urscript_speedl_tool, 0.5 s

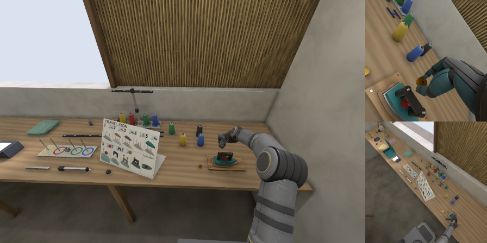R 237 624 597, 1 100 2, -22 -2 98, 11, tips 13 23 104, 13 55 105, 5 38 53. Base. Camera 1575, 0 59 81, 100 0 0

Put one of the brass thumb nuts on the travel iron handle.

speedl(in_tool([0.000, 0.001, 0.015, 0.00, -0.01, 0.00]), a=5)
rq_move(255)
set_thumb([0.000, 0.000, 0.000])
set_index([0.000, 0.000, 0.000])
set_middle([0.000, 0.000, 0.000])
set_base([0.000, 0.000, 0.000])
